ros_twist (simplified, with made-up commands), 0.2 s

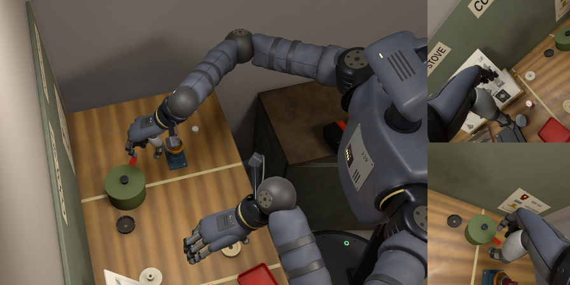R 627 -161 190, 2 2 -100, 99 -16 1, 26, tips 15 19 124, 15 75 126, 6 44 74, -10 40 66, -21 39 60. L 480 185 329, 0 0 -100, -100 0 0, 96, tips 15 12 123, 21 -106 124, 4 -106 125, -13 -107 122, -28 -104 102. Base. Camera 561 717 1425, -8 -58 -81, -99 12 1

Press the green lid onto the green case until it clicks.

finished: true
